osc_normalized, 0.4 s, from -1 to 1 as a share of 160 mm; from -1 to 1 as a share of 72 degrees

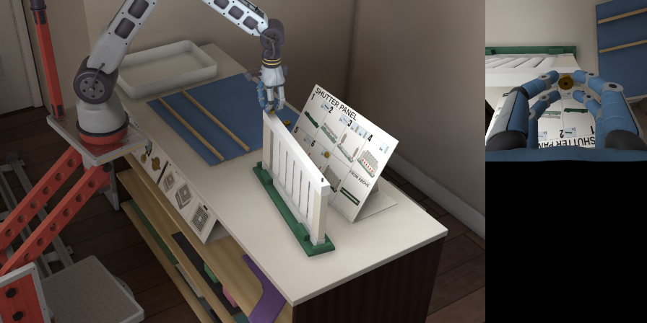R 662 -362 282, 0 0 -100, 31 95 0, 20, tips 19 -18 147, 18 18 146, -18 18 146, -18 -18 147. Base. Camera -586 -1760 1404, 51 63 -58, 78 -63 0

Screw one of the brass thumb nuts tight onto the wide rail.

[0.001, 0.000, -0.065, -0.004, 0.001, 0.645, 0.68, 0.000, 0.000, 0.000, 0.000, 0.000, 0.000, 0.000, 0.000, 0.000, 0.000, 0.000, 0.000, 0.000, 0.000, 0.000]
